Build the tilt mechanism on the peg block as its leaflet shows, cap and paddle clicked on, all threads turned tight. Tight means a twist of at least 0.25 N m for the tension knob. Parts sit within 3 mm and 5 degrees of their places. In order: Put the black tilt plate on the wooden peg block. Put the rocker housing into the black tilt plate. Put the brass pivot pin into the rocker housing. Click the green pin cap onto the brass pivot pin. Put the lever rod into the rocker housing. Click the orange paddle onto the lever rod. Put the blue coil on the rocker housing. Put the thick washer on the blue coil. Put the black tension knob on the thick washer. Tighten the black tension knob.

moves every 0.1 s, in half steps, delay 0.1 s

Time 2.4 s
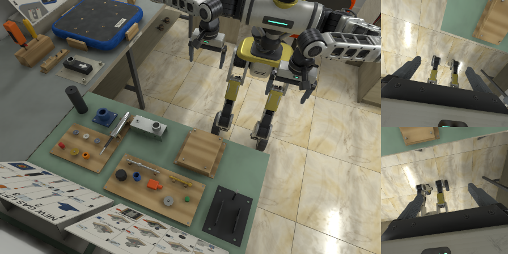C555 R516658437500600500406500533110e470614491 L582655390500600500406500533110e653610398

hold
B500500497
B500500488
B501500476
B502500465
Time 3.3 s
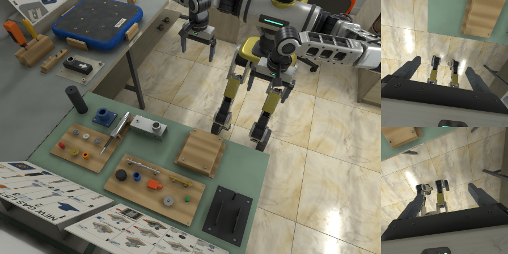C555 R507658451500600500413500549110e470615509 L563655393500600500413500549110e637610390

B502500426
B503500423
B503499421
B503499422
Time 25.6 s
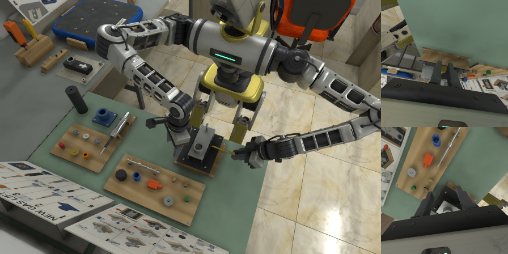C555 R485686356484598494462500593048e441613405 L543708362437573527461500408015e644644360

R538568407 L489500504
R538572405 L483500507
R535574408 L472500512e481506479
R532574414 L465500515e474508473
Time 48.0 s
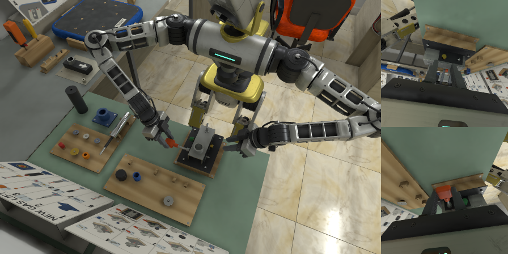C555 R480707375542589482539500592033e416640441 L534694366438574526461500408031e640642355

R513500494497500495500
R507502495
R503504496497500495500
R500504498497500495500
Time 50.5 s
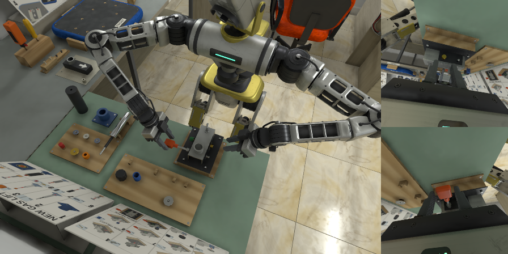C555 R480707374544588482537501593046e416640442 L534694366437573526461500408031e640642355

R498492500
R494480501
R487466496501500504500
R476454488504502511500
R461460467509502520494
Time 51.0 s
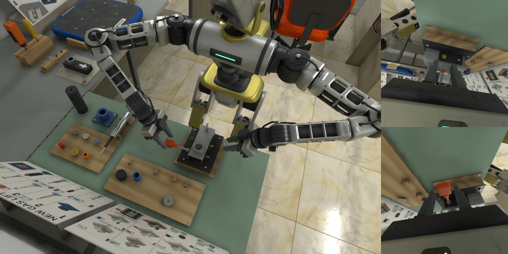C555 R478703374544588482537501593046e415639443 L534694366437573526461500408031e640642355

R443480442512500526500
R429506424513500531500 L500500500
R421524412513502533500e534484416
R421534412513502533500
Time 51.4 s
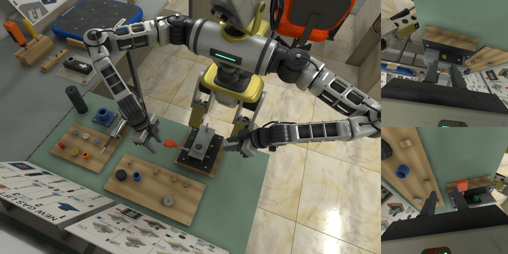C555 R467699363527596489538500593040e419634432 L534694366437574526461500408031e640642355

R426540417513502533500
R442544436512500528500
R460538459507500519500
R477526478502500512500
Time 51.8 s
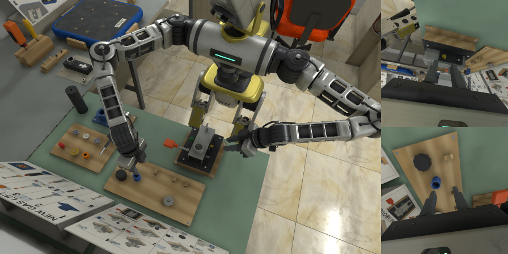C555 R452706346506600499539499592040e428634414 L534694366438574526461500408031e640642355

R491514492501500506500
hold
hold
R500514500
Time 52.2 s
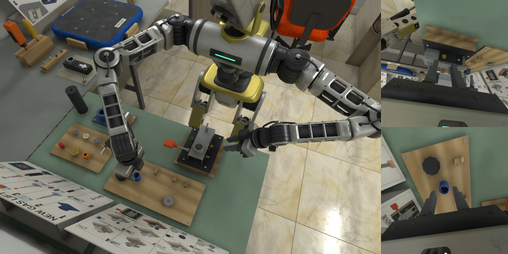C555 R449710344500600500539500592040e431636411 L534694366437574526461500408031e640642355

R498528498
R500534500
R500530500
R500520500
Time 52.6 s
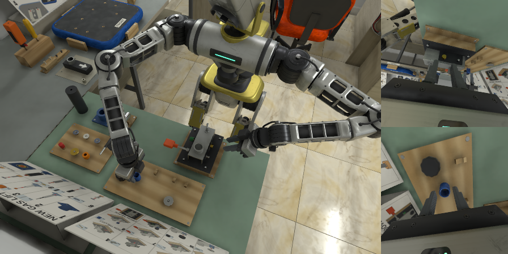C555 R449714343500600500539500592040e432638410 L534694366437573526461500408031e640642355

hold
R500502500
R500500500500502500460
hold
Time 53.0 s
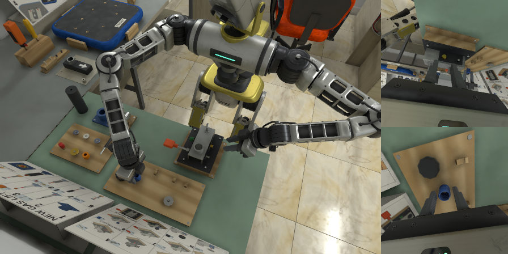C555 R449717343500600500539500592040e432640410 L534694366437573526461500408031e640642355

hold
R500502500
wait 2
R502492500500498500500
R506478503500494500500
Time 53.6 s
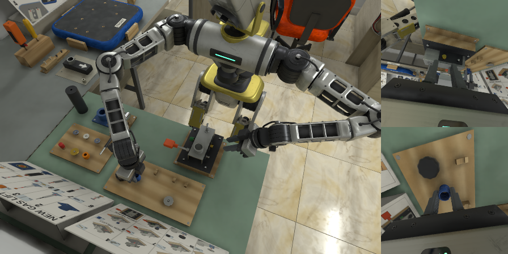C555 R449717343500600500539500592027e432640410 L534694366437573526461500408031e640642355

R518452511500484500500
R535432522500472500500
R555422535500460500500
R573424546500454500500
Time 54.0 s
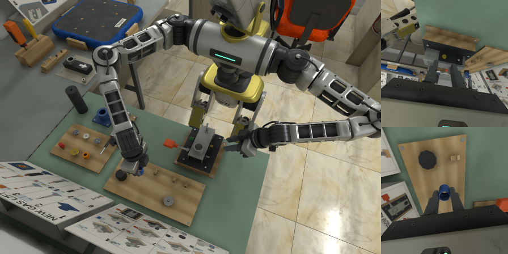C555 R454706347500600500525500597027e430635412 L534694366437573526461500408031e640642355

R585430552500452500500e496454512
R590438555502452498500e504458503
R594444558502452498500e509464497
R596448558502450498500
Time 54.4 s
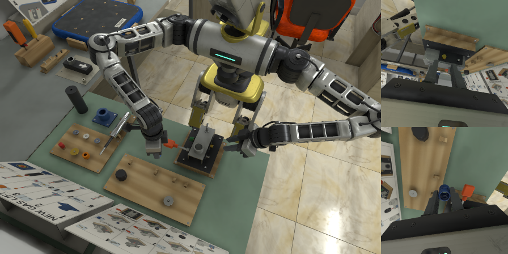C555 R472691358500600500489500599027e429625415 L534694366437573526461500408031e640642355

R597452561500450500500
R597458561500450500500
R599464561502452500500
R601470561502452498500
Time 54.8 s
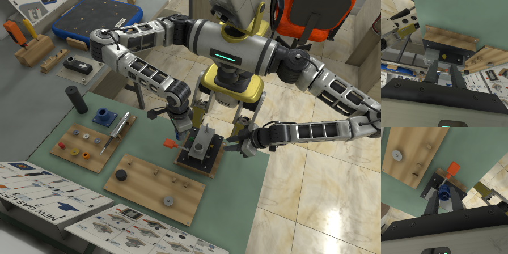C555 R493682371500600499454501589027e433619412 L534694366437573526461500408031e640642355

R597484561500452498500e549480459
R590500557500454498500e553486458
R570514544500464500500
R546518528500474500500
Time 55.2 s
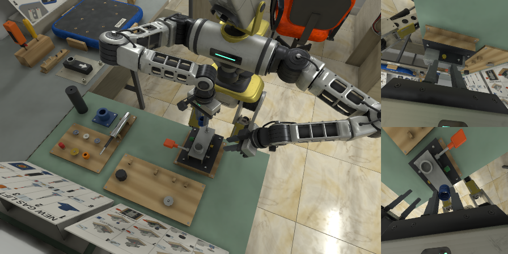C555 R513679383500600500426500568027e443615403 L534694366437573526461500408031e640642355

R520512511
R506506503502496498500
hold
R500500500
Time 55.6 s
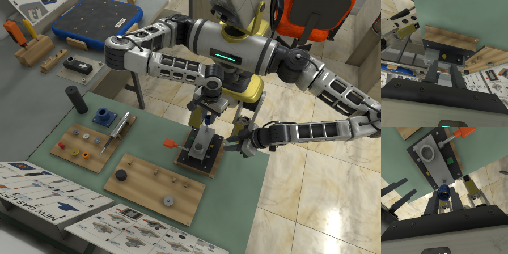C555 R517682386500600500421500561027e447616399 L534694366437574526461500408031e640642355

L498500498
R500504500498500502500 L484498485497500493500
R500508500 L466498472494500487500
R500516500 L441502452491500480500
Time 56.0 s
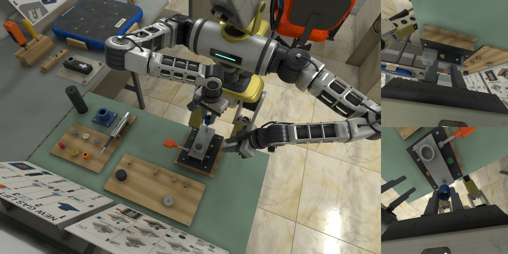C555 R517682386500600500421500561027e447616399 L532694364440576525461500408031e638642354

R500524500 L422508434490500474516e385494422
R498540500 L411516427487500469500e362492427
R498550500 L409520424485500467500e357488442
R500550500 L409524424487500467500
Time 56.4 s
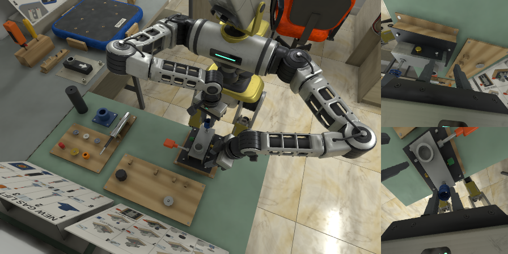C555 R517689386499600500421500561027e448619398 L515697350456588519461500408047e615642339

R500542500 L411528423487498467500
R500526498 L411532425485500469500
R500514500 L415536427485500469500
L424538435486500471500
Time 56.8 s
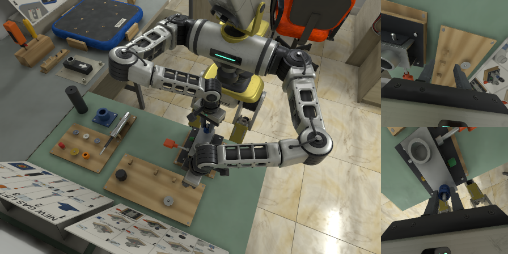C555 R517697385500600500421500561027e448624397 L496703334479597510461501408047e583641333

L434540443488500476500
R500502500 L447540451489500480500
L461536463491500482500
L478530476494500489500
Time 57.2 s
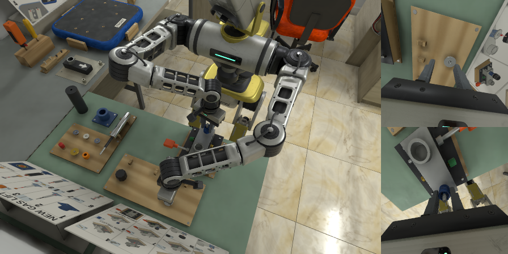C555 R517697385500600500421500561027e448624396 L482710322496600502461501408047e555643341

L490516488495500495500
hold
hold
hold
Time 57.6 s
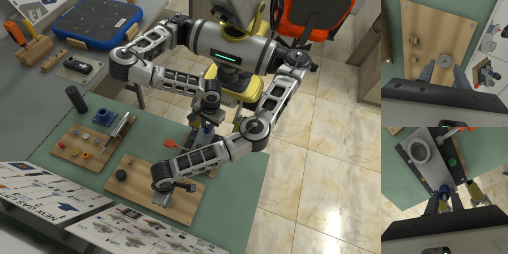C555 R517697385500600500421500561027e448624396 L480713320500600500461500408047e546645346

hold
R500502500500500500513 L500514498502502500500
L500526498
L500532500
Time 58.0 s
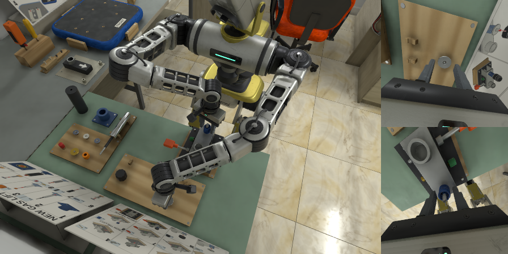C555 R517697385500600500421500561040e448624396 L480715320500600500461500408047e546645346

L500526500
L500518500
R500498500 L500508500500500500460
R500488500 L500502500500500500460
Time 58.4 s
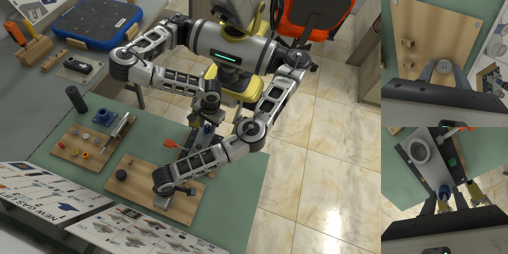C555 R517697385500600500421500561040e448624396 L480720320500600501461501408044e545649347

R500476500 L500500500500500500465
R494460499500502502500
R485454493500504500500
R459470479500512500500
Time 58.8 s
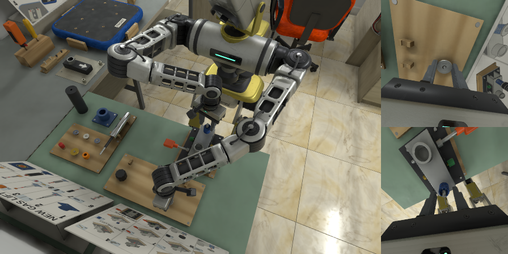C555 R516691385499600499422500562040e448621397 L480720320500600501461501408035e545649347

R431492466500520500500
R408512457500526500500
R397524451500528500520e443512551
R391528448500530500500
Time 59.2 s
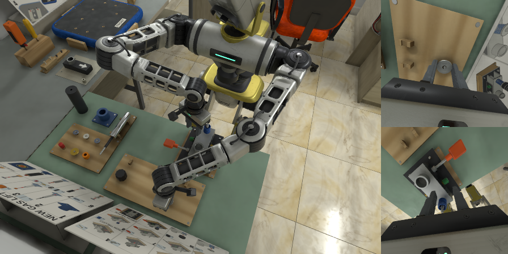C555 R501690378500600500432500573040e438621405 L480720320500600500461501408035e545649347

R391526448500530500500
R391528448500530500500
R391530448500530500500
R393530448500530500500
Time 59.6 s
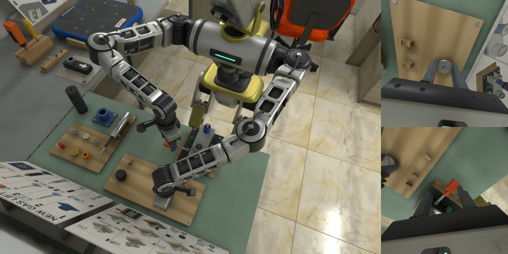C555 R477696366500600500450500587060e428625416 L480720320500600500461501408035e545649347

R393530448500530502500
R391532448500530502500
R393534448500530500500
R397534449498530500500e506520487
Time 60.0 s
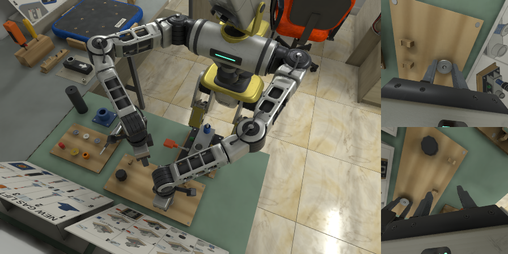C555 R454703355500600501471499596060e425630419 L480720320500600500461500408035e545649347

R405536452498530502500
R425532463498522502500
R452524474500514500500
R478512484500508500500
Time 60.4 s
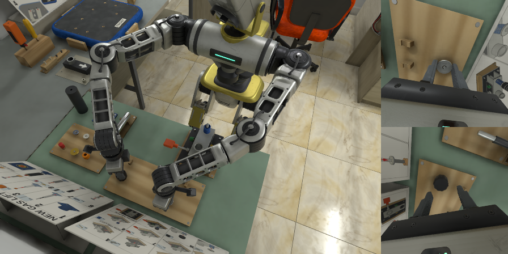C555 R435710347500600500489500599060e427635416 L480720320500600500461501408035e545649347

hold
R502500500498500502500
R502500500
hold
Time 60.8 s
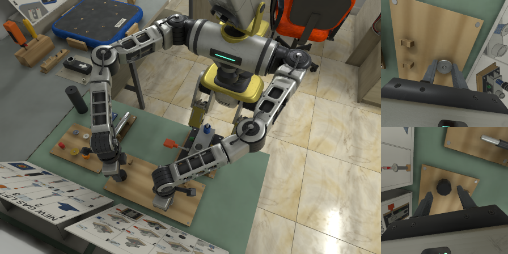C555 R433711346500600500492500600060e428637415 L480720320500600501461501408035e545649347

hold
L500492500
L502478502
L505452509
L511428520
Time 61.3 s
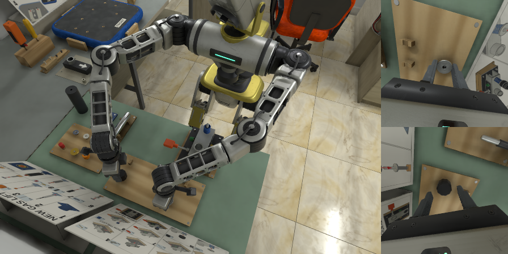C555 R433711346500600500492500600060e428637415 L481718320500600500461500408035e546648347

L522414538500504500500
L531414556500512500500
L541424574500528498500
L547438585502542498500
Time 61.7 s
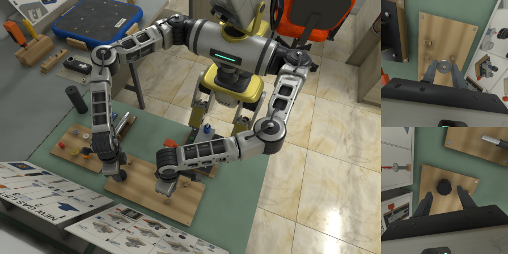C555 R433711346500600500492500600060e428637415 L485701328500600499457499410035e556637340

L552452592502556498500
L555460596502564498500
L555466600502566498500e536474492
L556474602502566498500e525476496
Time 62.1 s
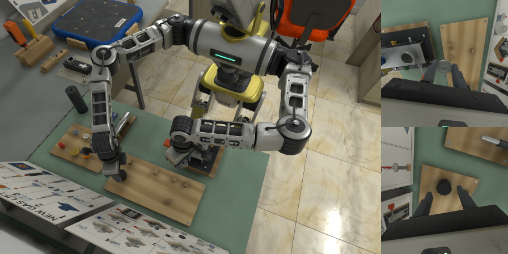C555 R433711346500600500492500600060e428637415 L495690347500600500426499432035e567630336

L556482602500568498500
L558488603500568498500
L557494600502566498500
L553502596502562498500
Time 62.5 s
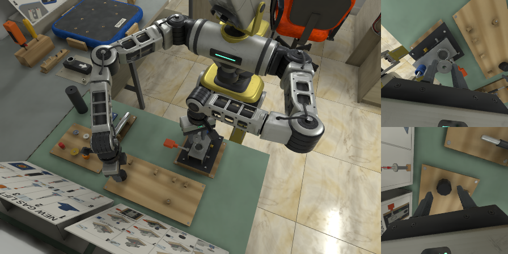C555 R433711346500600500492500600060e428637415 L508685369500600499403500475035e571626335

L540508576502548500500
L526510551502534500500
L512506524502518498500
L503502509
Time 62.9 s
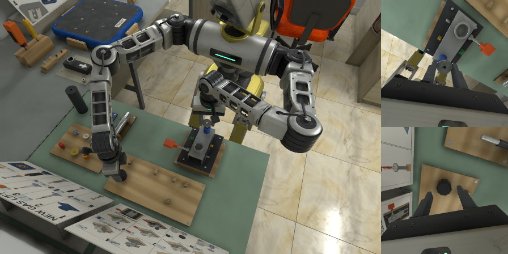C555 R433711346500600500492500600060e428637415 L517686384500600499401500511035e570627336

hold
hold
R500508500500502500500 L500506498
R498518498 L500514498502500502500
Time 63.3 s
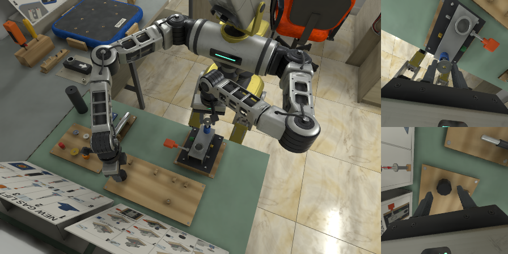C555 R433711346500600500492500600060e428637415 L517686386500600500401500514035e569627336

R498528498500502500500 L500516500
R500532498500502500500 L500514500
R500528500 L500518500
R498520502 L500524500
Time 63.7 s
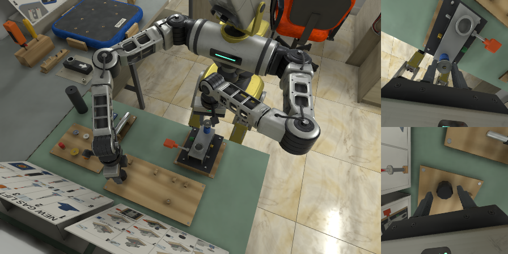C555 R433716345500600500493500600060e429639414 L517689385499600501401499514035e570629335

R498510500 L500522500
R500506500 L500516500
hold
hold
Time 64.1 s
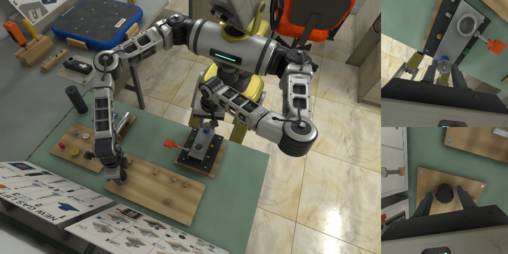C555 R433719345500600500493500600060e429641414 L517694385499600501401499514035e569631335

R500500500500500500460
R500500500500500500460
R500500500500500500460
R500500500500500500490
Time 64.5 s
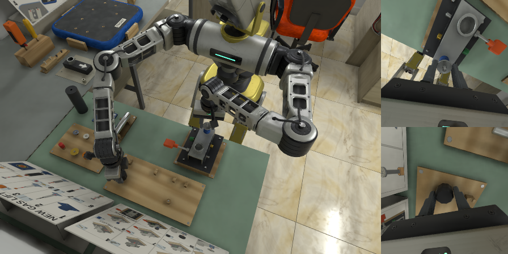C555 R433719345500600500493500600040e429641414 L517694385499600501401499514035e569631335

R500500500500500500490
R500500500500500500490
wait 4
L500504500500500500511
hold
hold
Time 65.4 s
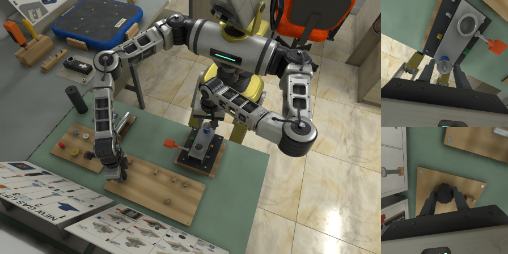C555 R433719345500600500493500600040e429641414 L517694385500600501401499514046e569632335

L500498500
R500494500
R500486500500498500500
R508466503500488500500
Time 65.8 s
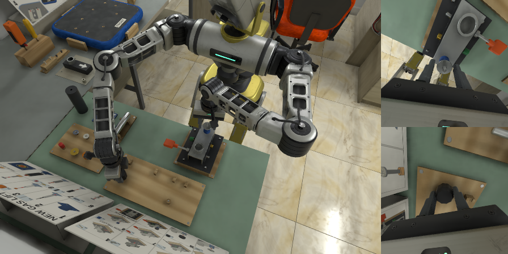C555 R433718345500600500493500600040e429641414 L517694385499600501401499514046e569632335

R517440509500472500500
R536422518500458500500 L500494500
R562424528500446500500 L502482498
R583436540502440500500 L508464489
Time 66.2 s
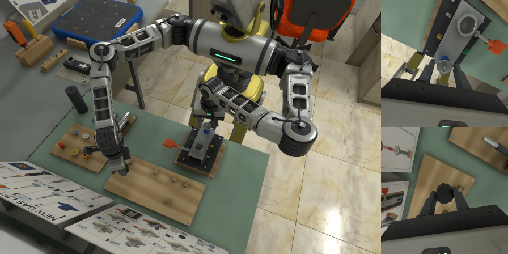C555 R439705348500600499470501595040e426635417 L517693385499600501401499514046e569631335

R596448546502438498500 L518444475
R603456549502438498500e499468508 L534436453
R605462550500438500500 L550440429
R607468552500438500500 L563450415e617478501
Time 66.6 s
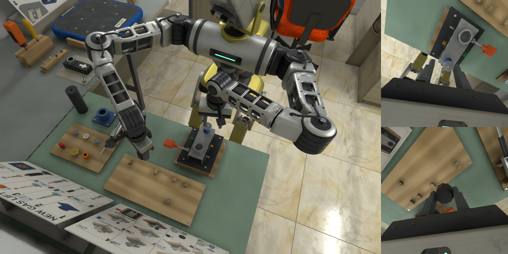C555 R459695358500600500431500572040e425627420 L523681378499600501401499514046e578626334

R607470552502438498500 L567458410
R607470552502438498500 L568464408
R607472550502438500500 L566468407
R609474550500438500500 L556474418
